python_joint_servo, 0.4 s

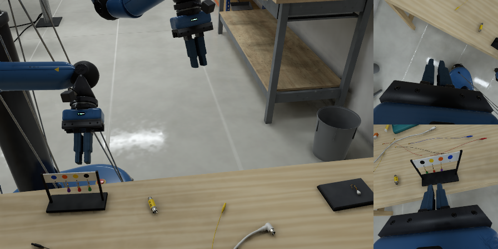R joints -14 -23 112 -53 -88 -89, 324 -339 72, 19 -77 -61, -97 -24 0, 10. L joints -30 31 90 7 -101 155, 574 -98 233, 24 -26 -94, -83 -55 -5, 13. Torso joints 738. Base. Camera 696 -939 644, -15 80 -59, 98 17 -1
right.servo_j([-0.236, -0.407, 1.947, -0.920, -1.544, -1.553])
right.gripper.move(0.010)
left.servo_j([-0.523, 0.539, 1.573, 0.114, -1.766, 2.708])
left.gripper.move(0.013)
torso.move(0.738)
base.move(0.000, 0.000, 0.000)

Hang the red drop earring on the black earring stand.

right.servo_j([-0.261, -0.407, 1.951, -0.917, -1.568, -1.541])
